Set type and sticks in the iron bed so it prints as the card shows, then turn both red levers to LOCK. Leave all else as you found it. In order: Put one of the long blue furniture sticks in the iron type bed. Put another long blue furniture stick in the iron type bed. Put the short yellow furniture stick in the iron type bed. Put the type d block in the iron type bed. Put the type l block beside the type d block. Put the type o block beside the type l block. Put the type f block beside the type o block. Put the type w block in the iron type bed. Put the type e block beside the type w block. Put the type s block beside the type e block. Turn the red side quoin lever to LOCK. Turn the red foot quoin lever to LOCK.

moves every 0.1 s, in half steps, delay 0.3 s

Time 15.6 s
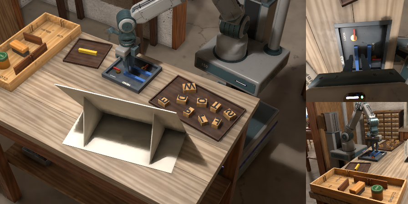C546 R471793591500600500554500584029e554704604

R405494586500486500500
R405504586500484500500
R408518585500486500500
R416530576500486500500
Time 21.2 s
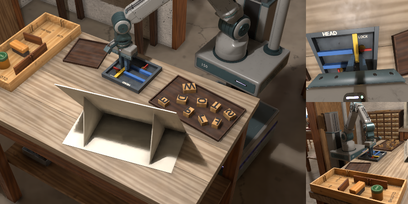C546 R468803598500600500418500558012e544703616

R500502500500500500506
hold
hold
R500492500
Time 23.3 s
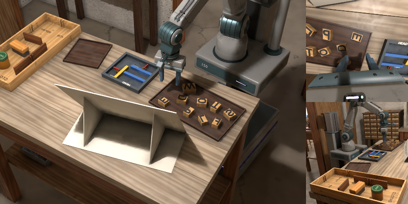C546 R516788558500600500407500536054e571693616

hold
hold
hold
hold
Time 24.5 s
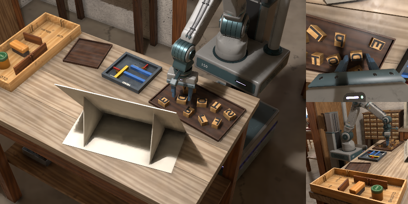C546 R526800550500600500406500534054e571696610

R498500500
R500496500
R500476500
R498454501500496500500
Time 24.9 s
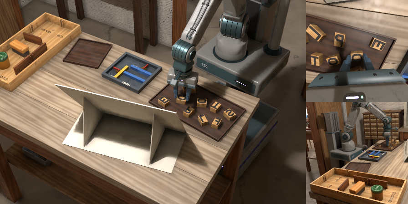C546 R526801550500600500406500534037e571696609

R477440511500480500500
R451442525500460500500
R420454542500434500500
R399468554500418500500
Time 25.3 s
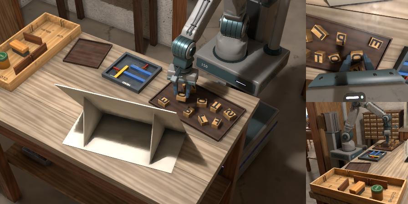C546 R525795550500600500405500532037e572695611

R387486557500408500500
R385500559500408500500
R387516559500408502500
R392526556500412502500
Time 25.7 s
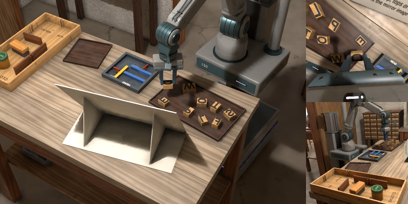C546 R509786559500600500401500486037e567694616

R411530546500424502500
R434528534500442502500
R467522517500468502500
R486514505
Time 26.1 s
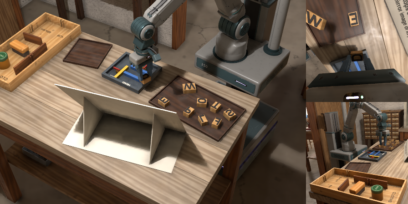C546 R487790570501600500427500431037e555698617

R500506500500498500500
hold
hold
hold
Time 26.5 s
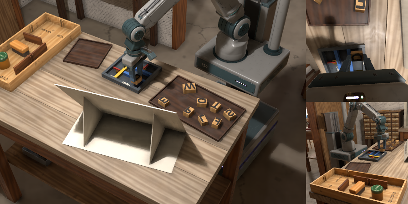C546 R481794573500600500442500418037e549700617

R500500500
R499504504
R499506504500502500500
R500510502
R500512500
R500514500
R502512500
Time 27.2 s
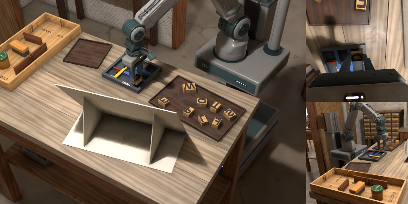C546 R481794574500600500442500418037e548700617

R502510499
R503510497
R503510497
R503512497
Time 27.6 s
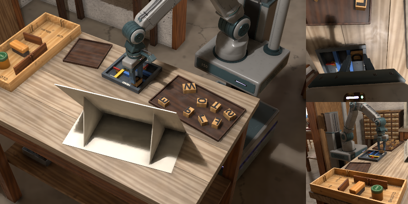C546 R481797574500600500442500419037e548701617

R502510499
R502508500
hold
R500502500
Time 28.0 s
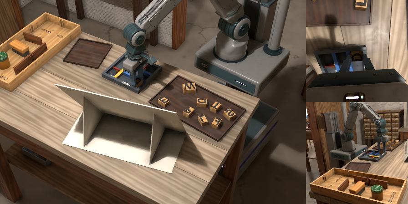C546 R481799573500600500442500419037e547701616

hold
hold
R500502500
R500502500500500500510
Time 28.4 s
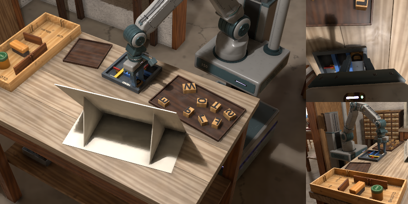C546 R481800573500600500442500419037e547702616

R500502500500500500504
R500500500
R500484500
R505468497500498500500
R525454481500488500500
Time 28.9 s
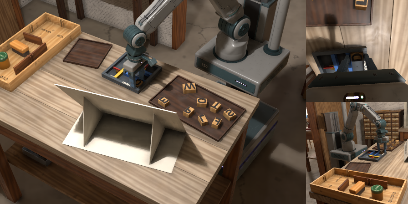C546 R481801573500600500442500419044e547702616

R549452458500478500513
R575454436500468500500e545482494
R591462423500462500500e548482489
R602472418500458500500
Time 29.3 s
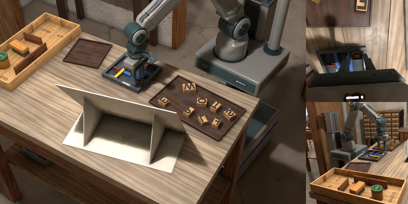C546 R483795572500600500444500417041e549700617

R605480416500458500500
R605488416500458500500
R605494414500458500500
R603500414500456500500
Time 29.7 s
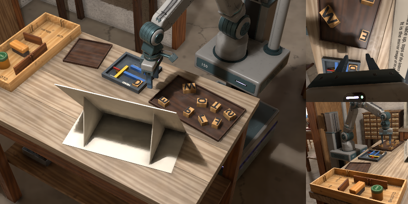C546 R500788558500600500466500406054e558697615

R603508414500456498500
R601518415500458500500
R597528421500460500500
R579530435498466500500
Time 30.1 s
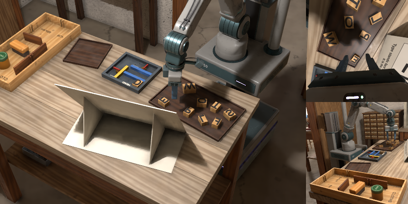C546 R521786541500600500495500400054e563697611

R559526452499474498500
R531516475
R511506490500496500500
hold
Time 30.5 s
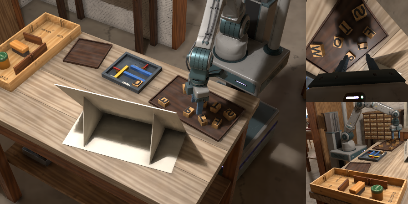C546 R539791525500600500522500403054e565700603

hold
hold
R502518500
R502536500
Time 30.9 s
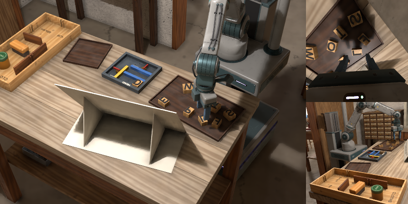C546 R543793522500600500528500404054e565702600

R502544500
R500534500
R500518500
R500506500500500500460
R500500500500500500460
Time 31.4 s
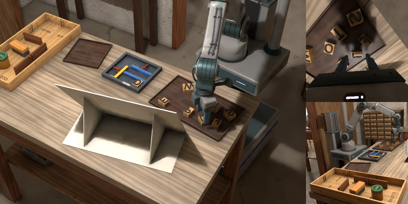C546 R543798522500600500528500404054e565703598

R500500500500500500460
R500500500500500500490
R500496500500500500490
R500476500500500500490
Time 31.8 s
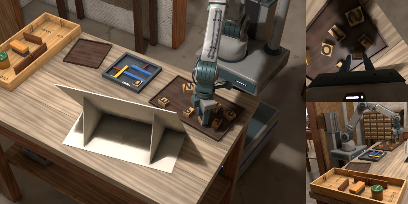C546 R544801522500600500528500404037e564703598

R497454503
R479444518500508500500
R457446535500516500500
R429456557500526500500
R413462572500532500500
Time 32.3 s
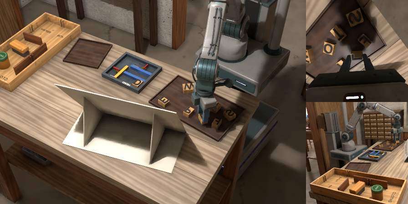C546 R543796522500600500528500404037e565702599

R403474579500538500500
R401482579500538500500
R398492580500538500500
R400498581500536500500e484498523
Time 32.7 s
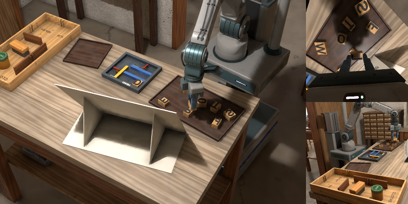C546 R531787532500600500513500401037e564698607

R400502581502536500500e481500518
R400504581502536500500e476504515
R398510582500538500500
R400516581500536500500
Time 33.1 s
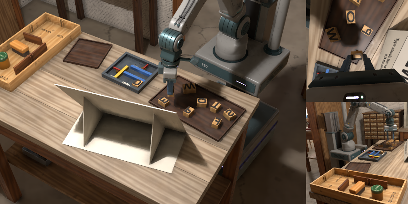C546 R511785548500600500487500401037e561696614

R403524577500536500500
R408530573502534500500
R423530562500530502500
R444524544500522502500
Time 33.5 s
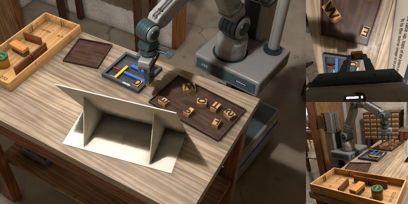C546 R492787564501600500462500408037e555698617

R469516525500512502500
R487512509
hold
hold
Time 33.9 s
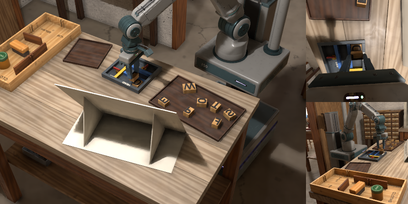C546 R476792576500600500444500417037e547701618

hold
R502500499
R502502499
R502506500
R502510500
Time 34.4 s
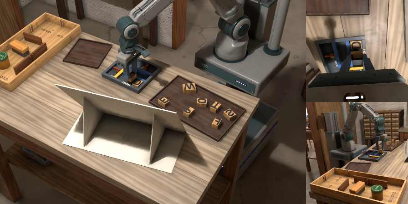C546 R475794578500600500442500418037e546702618

R502512500
R502512500
R500512500
R500512498
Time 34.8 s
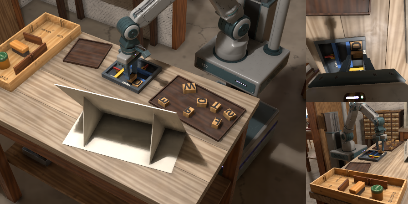C546 R475795578500600500442500418037e546702618

R502512499
R505510497
R505510497
R502510499
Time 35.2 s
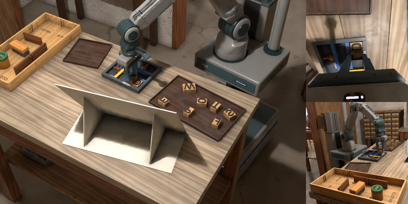C546 R475797577500600500442500418037e545702617

R502510499
R500508498
hold
hold
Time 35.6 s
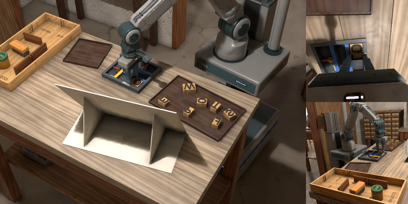C546 R476799577500600500443500418037e545703617

R502500500
hold
R502500500500500500510
R502500500500500498504
hold
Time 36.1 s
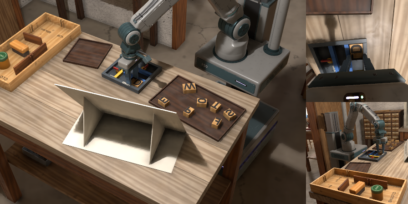C546 R476800577500600500443500418037e545703616

R498500500500500500500
R498494500
R500478500
R509462496500504500500
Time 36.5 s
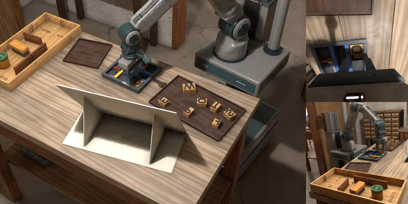C546 R476801577500600500443500418041e544703616

R534452486500516500500
R562452472500530500513
R590456458500542500500
R606466452500548498500
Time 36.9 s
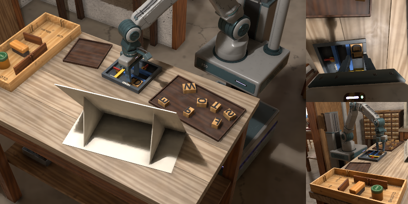C546 R477796576500600500441500419041e546702617

R615476448500552498500
R615484448500552500500
R615490448500552500500
R616496446500552498500
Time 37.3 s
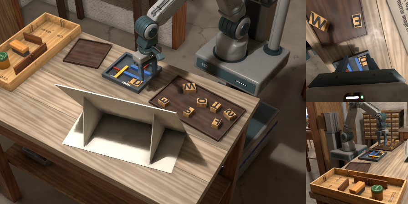C546 R495788568500600500420500440054e558696618

R616502446500554498500
R615512448500554498500
R613522449500552500500
R601530455500548500500
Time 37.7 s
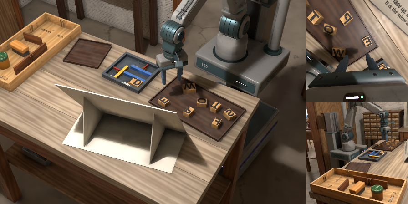C546 R518786557500600500404500472054e569692619

R581530462500540500500
R555524476500528498500
R528510488
R509502496
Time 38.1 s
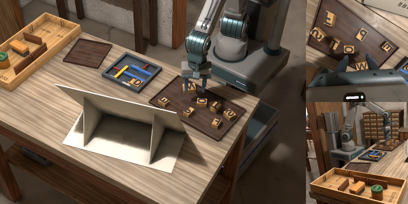C546 R540791548499600500400499506054e576692617

hold
hold
R498520500500502500500
R500538500
R500546500e499508477
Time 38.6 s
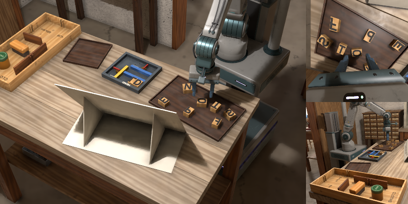C546 R545793545500600500401500515054e577692615

R500534500
R500518500
R500506500498500500460
R500500500498500500460
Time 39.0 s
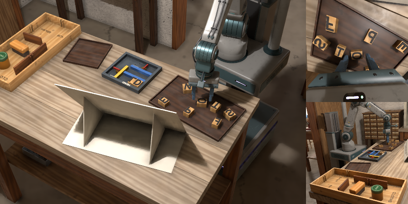C546 R545799545500600501401500516054e576693613

R500498500500500500460
R500500500502500500490
R500496500500500500490
R500476500500500500490
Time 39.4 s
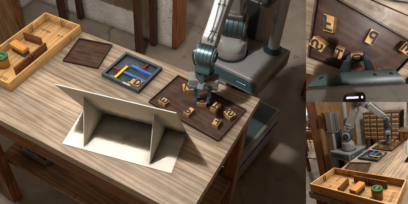C546 R545801545500600500401500516037e576694611

R495454503500498500500
R472442512500488500500
R442444527500476500500
R410452542500462500500
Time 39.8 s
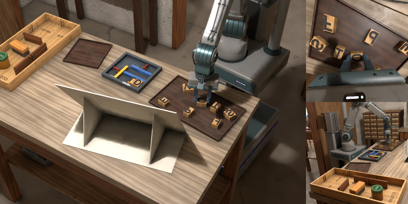C546 R545799545500600500401500516037e577694612

R389462551500452500500
R377476559500448500500
R374486560500448500500
R374496560500448502500
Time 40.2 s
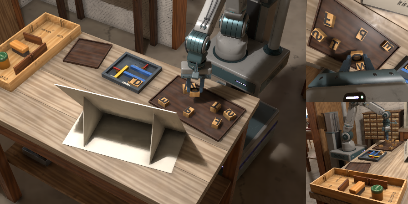C546 R535788550500600500400500501037e575692618

R374502560500448502500
R374508560500446502500
R374512560500446502500
R377522559500448502500
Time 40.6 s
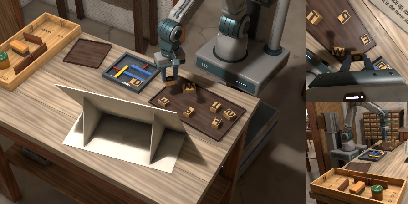C546 R511785561501600500406500465037e567693619

R384532554500450500500
R404532547500458500500
R428528534500468502500
R460518519500482502500
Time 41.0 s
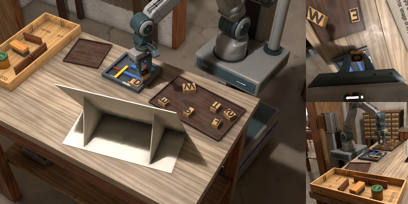C546 R486787574500600500425500434037e554697619

R485512504
R500506500
hold
hold
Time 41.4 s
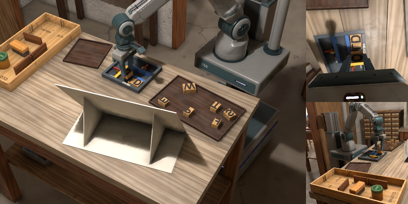C546 R470793581500600500442500419037e543703619

hold
R500500500
R498502501500498500500
R496506501
R498508501
R500510500
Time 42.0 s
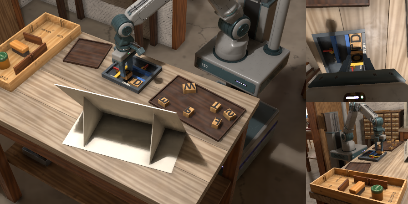C546 R470794581500600500442500419037e543703618

R502512500
R500514498
R500512498e502502490
R502512499
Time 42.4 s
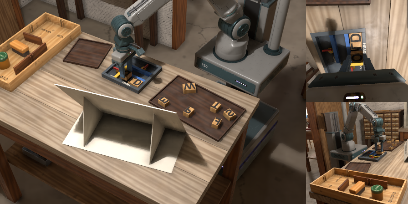C546 R470795581500600500443500418037e542703618

R504512499
R504512499
R502510499
R500510498
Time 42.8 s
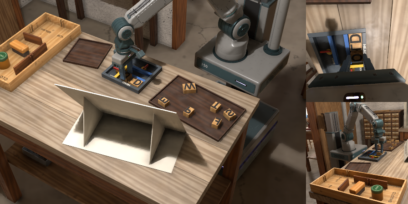C546 R470798581500600500443500418037e542704617

R500506500
hold
hold
hold
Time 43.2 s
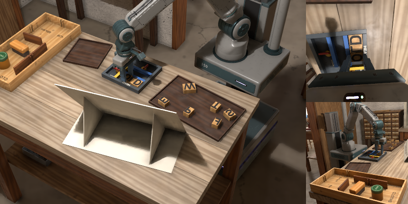C546 R471800581500600500443500418037e542704616

R500500500500500500510
R500500500500500500504
hold
R500486500
R502470499
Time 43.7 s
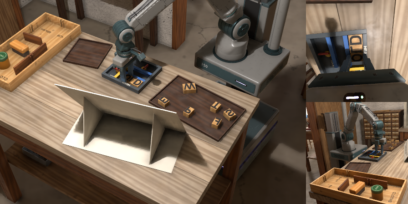C546 R471800581500600500443500418046e542704616

R520458484
R547458466500500500513
R577460445500498500500
R594464432
